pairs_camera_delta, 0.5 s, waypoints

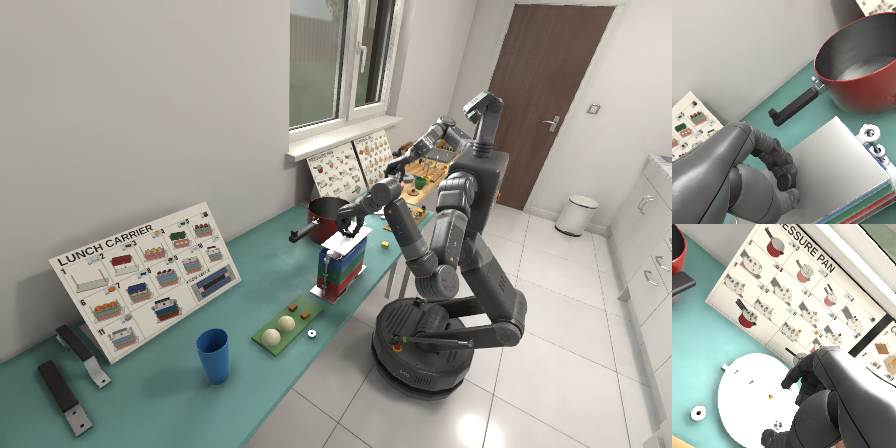R 285 -218 1520, -9 85 51, -84 -34 42, 32, tips 15 14 124, 15 79 126, 6 43 74, -10 41 66, -22 39 59. L 43 29 1024, -11 85 52, 83 37 -42, 12, tips 15 -32 124, 24 -58 125, 6 -61 125, -10 -43 56, -22 -42 51. Base. Camera 764, 9 -85 -51

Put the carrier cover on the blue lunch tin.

R: position x=+0 y=+0 z=+0 rotation rx=+0.0 ry=+0.0 rz=+0.0 grip=+1 thumb thumb_x=+0 thumb_y=-1 thumb_z=+0 index index_x=+0 index_y=+0 index_z=+0 middle middle_x=+0 middle_y=+0 middle_z=+0 ring ring_x=+0 ring_y=+0 ring_z=+0 little little_x=+0 little_y=+0 little_z=+0 | L: position x=-9 y=-7 z=+8 rotation rx=+0.0 ry=-1.0 rz=-0.2 grip=-12 thumb thumb_x=+3 thumb_y=-25 thumb_z=-9 index index_x=-2 index_y=+10 index_z=-3 middle middle_x=-1 middle_y=+13 middle_z=-5 ring ring_x=-1 ring_y=+0 ring_z=+1 little little_x=+1 little_y=+1 little_z=+1 | base forward=+0 left=+0 turn_left=+0.0
